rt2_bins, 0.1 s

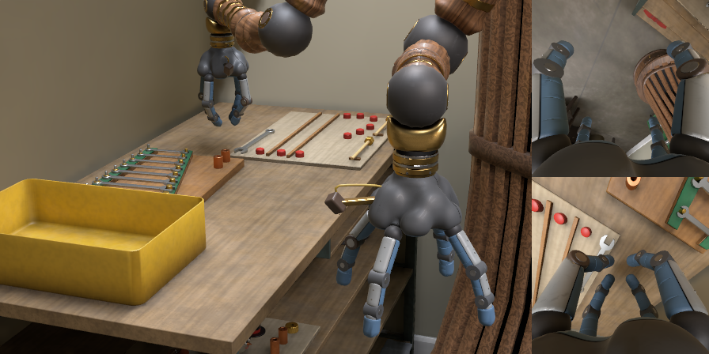R 271 -741 95, 0 1 -100, 46 -89 -1, 38, tips 0 -29 179, 29 0 179, 0 29 179, -29 0 179. L 477 328 105, 0 0 -100, 44 -90 0, 195, tips 0 110 179, 110 0 179, 0 -110 179, -110 0 179. Base. Camera 1157 1236 653, -43 -85 -32, -89 46 -2

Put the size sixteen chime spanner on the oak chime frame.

0 120 127 126 128 128 114 205 128 128 128 128 128 128 128 128 128 128 128 128 128 128 128 128 128 128 0 128 128 128 128 128 128 128 128 128 128 128 128 128 128 128
